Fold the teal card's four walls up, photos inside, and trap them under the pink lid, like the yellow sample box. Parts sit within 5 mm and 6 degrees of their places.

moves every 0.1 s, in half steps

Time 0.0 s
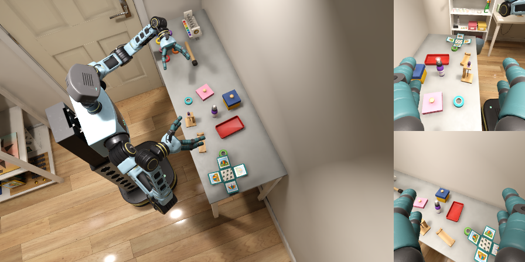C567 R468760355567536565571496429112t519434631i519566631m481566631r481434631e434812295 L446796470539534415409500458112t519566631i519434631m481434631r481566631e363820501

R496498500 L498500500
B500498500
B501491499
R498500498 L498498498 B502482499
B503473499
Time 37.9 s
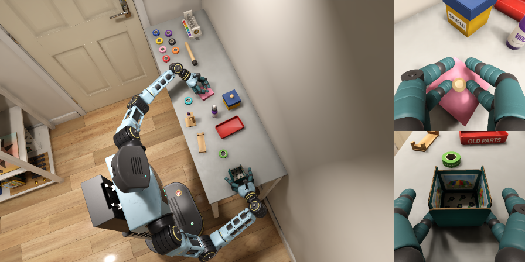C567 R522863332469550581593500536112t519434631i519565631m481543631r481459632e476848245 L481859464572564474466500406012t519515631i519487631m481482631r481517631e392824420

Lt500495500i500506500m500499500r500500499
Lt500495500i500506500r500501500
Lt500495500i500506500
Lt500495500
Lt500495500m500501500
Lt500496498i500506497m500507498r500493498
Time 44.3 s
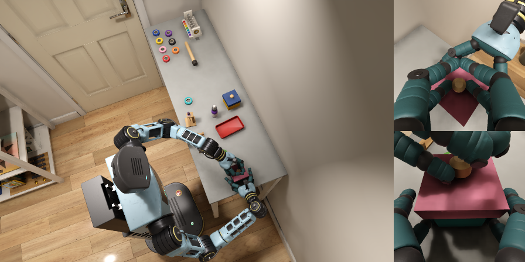C567 R522863331469550581593500536112t519434631i519565631m481543631r481459632e476848245 L522845335566565463449502414000t519507630i519494630m481483631r481516631e427838394

L496514502
hold
hold
L498500500
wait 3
Rm500498500r500503500
Rm500501500r500501500
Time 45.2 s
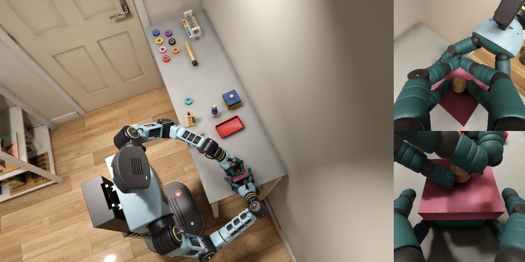C567 R522863331469550581593500536112t519434631i519565631m481543631r481458632e476848245 L522847335566565463449502414000t519507630i519494630m481483631r481516631e426839394

Rt500499500m500502500r500498500 Li500504498
Rm500504500r500495500
R498498500m500513500r500485500
R498498498m500525499r500476499 Li500504499
R500494492t500501501i500501500m500519500r500481499
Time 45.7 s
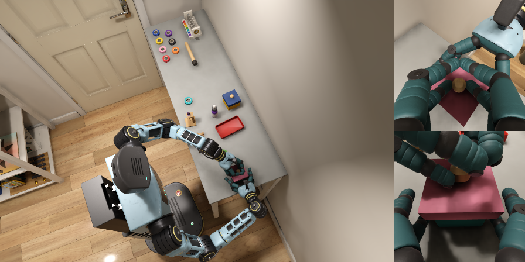C567 R522862331469550581593500536112t519433631i519565631m481556632r481445633e476848245 L522847335566565463449502414000t519507630i519494630m481483631r481516631e426839394

R503490482t500501500m500510499
R512484463t500501500 L498502500
R519476445 L498504500
R524458430e512486473
R526438426
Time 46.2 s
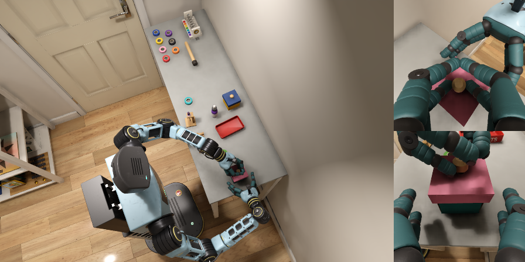C567 R525859323469550581593499536112t519434631i519566631m481566631r481434631e477847241 L522847335566565463449502414000t519507630i519494631m481483631r481516631e426839394

R520428439
R516432457
R507452478 Li500503498
hold
hold
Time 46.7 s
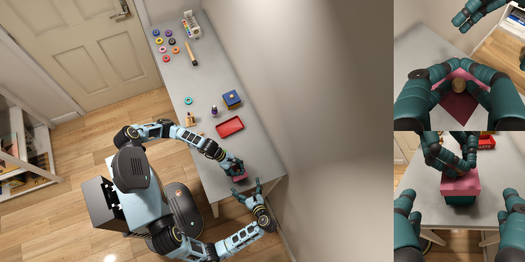C567 R528848315469550581593499536112t519434631i519566631m481566631r481434631e481844237 L522847335566565463449502414000t519507630i519494630m481483631r481516631e426839394

hold
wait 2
Lt500503500i500498500m500502499r500499499
Lt500514501i500486501m500496500r500505500
Lt500521501i500478501m500492500r500509500
Lm500491500r500510500
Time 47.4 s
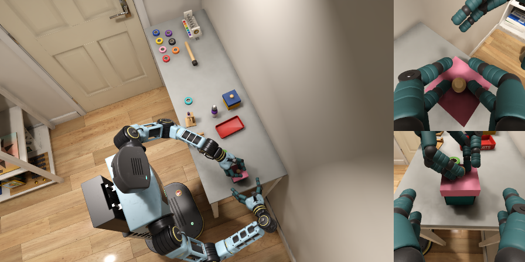C567 R529847315469550581593500536112t519434631i519566631m481566631r481434631e481843237 L522847335566565463449502414028t519523631i519479631m481478631r481522631e426839394

Lr500507500
Lm500497500
Lt500500499i500499500
L496496500t500499500
L490474505
L483446509
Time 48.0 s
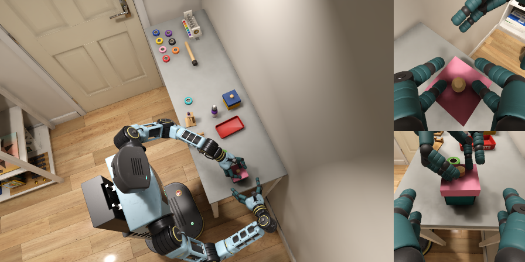C567 R529847315469550581593500536112t519434631i519566631m481566631r481434631e481843237 L522847335566565463449502414040t519528631i519472631m481474631r481527631e426839394

L469420518t500499500i500501500e509482517
L455406527e505480524
L450410529
L453422527
L467448518
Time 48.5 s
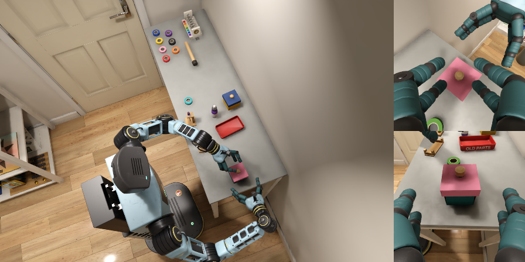C567 R529847315469550581593500536112t519434631i519566631m481566631r481434631e481844237 L515831339566565463449502414038t519527631i519473631m481474631r481527631e427835399

hold
hold
hold
hold
hold
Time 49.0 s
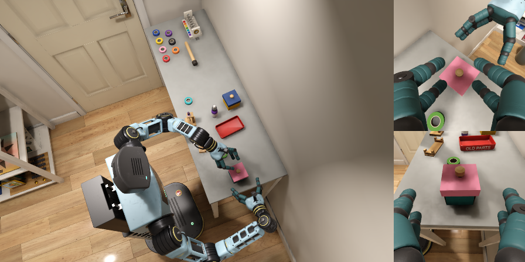C567 R529847315469550581593500536112t519434631i519566631m481566631r481434631e481844237 L512826341566565463449502414038t519527631i519473631m481474631r481527631e427834400

hold
hold
hold
hold
hold
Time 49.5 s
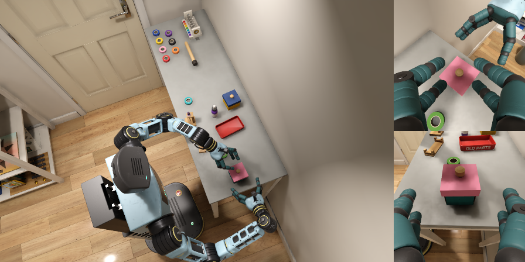C567 R529847315469550581593500536112t519434631i519566631m481566631r481434631e481844237 L512826341566565463449502414038t519527631i519473631m481474631r481527631e427834400

done
